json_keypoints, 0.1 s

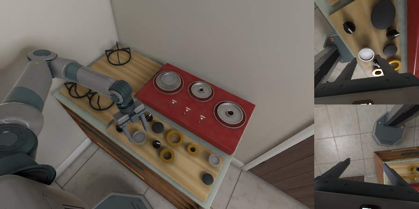R 361 -356 296, -1 0 -100, 0 100 0, 128. L 404 250 77, 0 -30 -95, 100 0 0, 78. Base. Camera 256 -64 827, 36 43 -83, 77 -64 0
{"right": {"points": [361.5, -356.0, 416.4, 360.8, -430.1, 296.5, 360.6, -282.1, 296.3]}, "left": {"points": [403.9, 286.6, 191.5, 452.4, 250.4, 77.0, 354.8, 250.0, 77.4]}, "base": [0.0, 0.0, 0.000]}

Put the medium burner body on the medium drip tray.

{"right": {"points": [361.2, -356.4, 416.4, 360.6, -430.4, 296.4, 360.4, -282.4, 296.4]}, "left": {"points": [402.6, 286.9, 186.8, 451.0, 250.6, 72.2, 353.5, 250.1, 72.7]}}
